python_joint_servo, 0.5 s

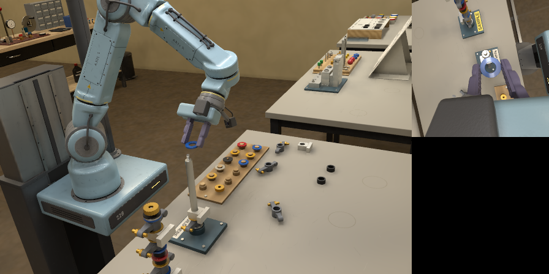R joints -48 20 -39 112 -53 77 97, 463 -7 262, -4 -66 -75, -100 6 0, 33. Torso joints 541. Base. Camera 911 -698 666, -47 77 -43, 87 49 -9
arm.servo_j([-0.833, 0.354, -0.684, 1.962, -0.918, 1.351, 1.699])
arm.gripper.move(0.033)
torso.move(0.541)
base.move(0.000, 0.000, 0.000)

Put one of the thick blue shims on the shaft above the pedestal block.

arm.servo_j([-0.794, 0.334, -0.699, 2.001, -0.945, 1.253, 1.686])
arm.gripper.move(0.025)
